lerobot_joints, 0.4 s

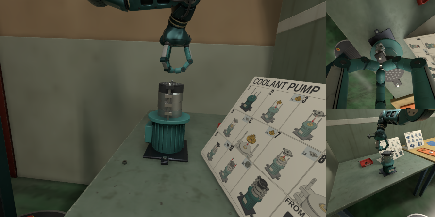R joints 0 51 45 38 -111 75, 603 68 259, 0 0 -100, 43 -90 0, 8, tips 0 -12 135, 11 6 135, -11 6 135. Torso joints 806. Base. Camera 580 -582 287, -1 97 -23, 100 2 5
{"j1.pos": -0.4, "j2.pos": 51.4, "j3.pos": 45.2, "j4.pos": 38.4, "j5.pos": -110.9, "j6.pos": 74.7, "grip.pos": 6, "thumb_x.pos": 0.0, "thumb_y.pos": -12.0, "thumb_z.pos": 135.0, "index_x.pos": 11.0, "index_y.pos": 6.3, "index_z.pos": 135.4, "middle_x.pos": -10.8, "middle_y.pos": 6.2, "middle_z.pos": 135.4, "t1.pos": 805.7, "forward.pos": 0.0, "left.pos": 0.0, "turn_left.pos": 0.0}

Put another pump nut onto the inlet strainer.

{"j1.pos": -0.7, "j2.pos": 52.1, "j3.pos": 43.4, "j4.pos": 38.0, "j5.pos": -110.4, "j6.pos": 73.5, "grip.pos": 0, "thumb_x.pos": 0.0, "thumb_y.pos": -8.0, "thumb_z.pos": 133.0, "index_x.pos": 3.6, "index_y.pos": 1.7, "index_z.pos": 129.6, "middle_x.pos": -3.5, "middle_y.pos": 1.6, "middle_z.pos": 129.6, "t1.pos": 805.7, "forward.pos": 0.1, "left.pos": 0.0, "turn_left.pos": 0.0}
